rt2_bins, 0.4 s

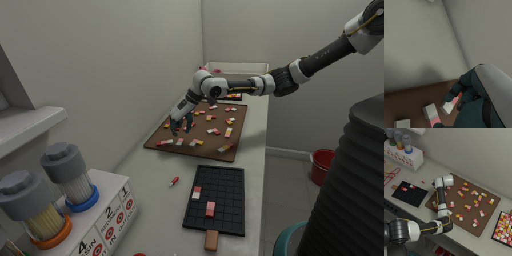R 506 -524 71, 2 -12 -99, 100 -1 2, 20, tips 15 22 124, 15 71 125, 6 43 74, -10 40 66, -22 39 60. Base. Camera 738 133 526, -33 -78 -53, -90 43 -7

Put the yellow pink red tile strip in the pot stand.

0 114 71 121 107 129 78 200 128 128 128 128 128 128 128 128 128 128 128 128 128 128 128 128 128 128
